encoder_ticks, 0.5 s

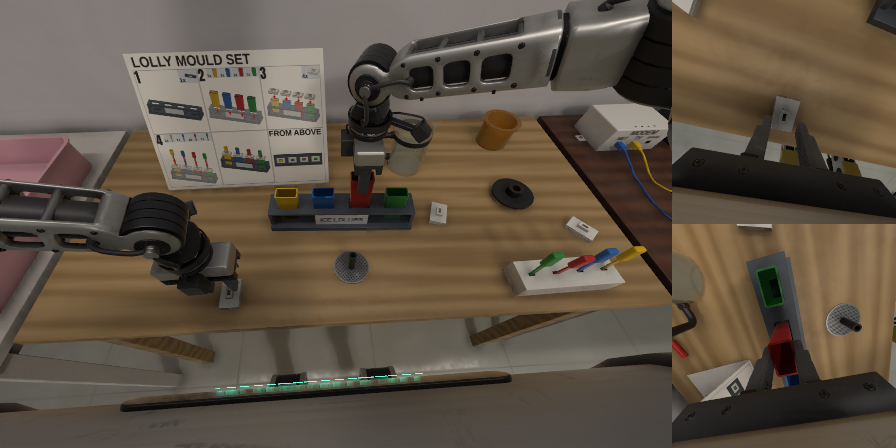R joints 94 22 -110 88 -86 71 -22, 469 -81 132, 0 0 -100, -100 6 0, 27. L joints 85 54 -121 129 -116 65 -97, 293 199 58, 0 0 -100, 2 -100 0, 34. Torso joints 428. Base. Head -4 57. Camera 110 -5 528, 54 -3 -84, -6 -100 0
3113,2301,791,3047,1070,2858,1793,27,3015,2658,668,3514,725,2792,945,34,428,0,0,2048,2006,2696

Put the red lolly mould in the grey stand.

3055,2283,768,3010,1030,2812,1791,25,3015,2657,668,3514,725,2792,945,34,428,0,0,2048,2006,2696
